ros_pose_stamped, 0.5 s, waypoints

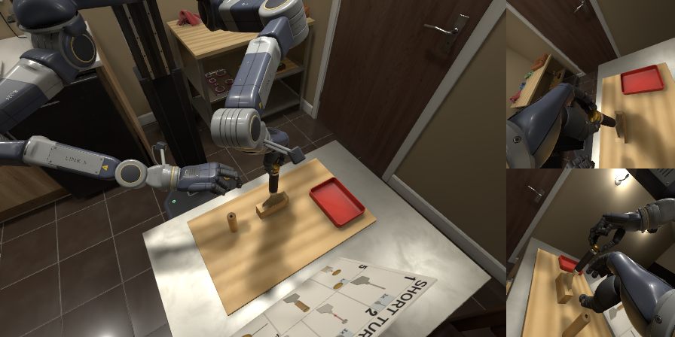R 488 9 973, 24 52 -82, 34 74 57, 43, tips 15 18 124, 24 76 125, 6 76 125, -10 40 66, -21 39 60. L 533 124 1039, 0 0 -100, 47 -88 0, 20, tips 16 -28 124, 24 -63 125, 6 -64 125, -10 -43 56, -22 -42 51. Base. Camera 858 -103 1521, -56 28 -78, 49 87 -4
right_pose: {position: {x: 0.4882, y: 0.0085, z: 0.9731}, orientation: {x: 0.205, y: 0.932, z: 0.293, w: 0.066}}
right_gripper: {position: 0.0434}
right_thumb: {thumb_x: 0.0151, thumb_y: 0.0179, thumb_z: 0.1240}
right_index: {index_x: 0.0237, index_y: 0.0765, index_z: 0.1253}
right_middle: {middle_x: 0.0060, middle_y: 0.0761, middle_z: 0.1251}
right_ring: {ring_x: -0.0099, ring_y: 0.0399, ring_z: 0.0661}
right_little: {little_x: -0.0214, little_y: 0.0392, little_z: 0.0595}
left_pose: {position: {x: 0.5330, y: 0.1242, z: 1.0386}, orientation: {x: -0.970, y: -0.241, z: -0.001, w: 0.001}}
left_gripper: {position: 0.0205}
left_thumb: {thumb_x: 0.0158, thumb_y: -0.0281, thumb_z: 0.1242}
left_index: {index_x: 0.0240, index_y: -0.0634, index_z: 0.1255}
left_middle: {middle_x: 0.0061, middle_y: -0.0637, middle_z: 0.1248}
left_ring: {ring_x: -0.0099, ring_y: -0.0428, ring_z: 0.0561}
left_little: {little_x: -0.0218, little_y: -0.0417, little_z: 0.0509}
base: {forward: 0.0000, left: 0.0000, turn_left: 0.000}

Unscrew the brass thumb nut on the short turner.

right_pose: {position: {x: 0.4882, y: 0.0084, z: 0.9730}, orientation: {x: 0.205, y: 0.932, z: 0.293, w: 0.066}}
right_gripper: {position: 0.0437}
right_thumb: {thumb_x: 0.0153, thumb_y: 0.0177, thumb_z: 0.1240}
right_index: {index_x: 0.0237, index_y: 0.0766, index_z: 0.1253}
right_middle: {middle_x: 0.0060, middle_y: 0.0762, middle_z: 0.1250}
right_ring: {ring_x: -0.0099, ring_y: 0.0400, ring_z: 0.0655}
right_little: {little_x: -0.0211, little_y: 0.0394, little_z: 0.0600}
left_pose: {position: {x: 0.5330, y: 0.1238, z: 1.0396}, orientation: {x: -0.985, y: -0.171, z: -0.001, w: 0.001}}
left_gripper: {position: 0.0328}
left_thumb: {thumb_x: 0.0156, thumb_y: -0.0211, thumb_z: 0.1246}
left_index: {index_x: 0.0243, index_y: -0.0720, index_z: 0.1257}
left_middle: {middle_x: 0.0060, middle_y: -0.0704, middle_z: 0.1251}
left_ring: {ring_x: -0.0099, ring_y: -0.0419, ring_z: 0.0571}
left_little: {little_x: -0.0218, little_y: -0.0417, little_z: 0.0519}
base: {forward: 0.0000, left: -0.0002, turn_left: 0.000}
